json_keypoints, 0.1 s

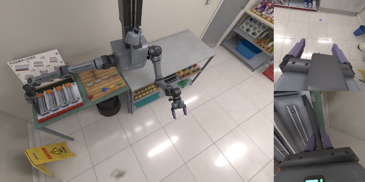R 50 -1011 950, 6 -40 -91, 12 -90 41, 24. L 674 220 1087, 78 0 -62, 0 -100 0, 94. Base. Camera 849 -280 2075, -46 20 -87, 34 94 4
{"right": {"points": [42.6, -963.0, 1059.9, 47.5, -991.5, 941.3, 52.9, -1031.4, 959.4]}, "left": {"points": [580.5, 219.7, 1161.6, 674.4, 162.6, 1087.0, 674.6, 276.6, 1087.0]}, "base": [0.0, 0.0, 0.000]}

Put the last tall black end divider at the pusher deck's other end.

{"right": {"points": [42.1, -962.0, 1076.9, 47.0, -990.5, 958.3, 52.4, -1030.4, 976.3]}, "base": [0.0, 0.1, 0.000]}
